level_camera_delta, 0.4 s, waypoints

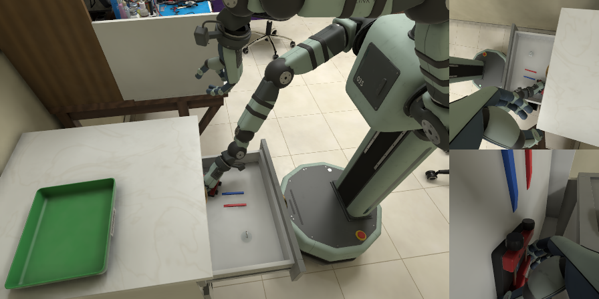R -104 839 498, -68 71 19, -29 -2 -96, 65, tips 12 -2 105, 17 76 105, 3 75 106, -10 70 102. L -46 337 460, -72 63 30, -60 -78 18, 26, tips 13 -20 105, 20 -58 105, 5 -58 105, -8 -34 55. Camera 851, -1 78 62, 100 1 0

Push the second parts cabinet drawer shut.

R500498501501500499485t500532499i500477498m501487498r500500500 L498501500500500500501t500500500i500500500m500500500r500500500
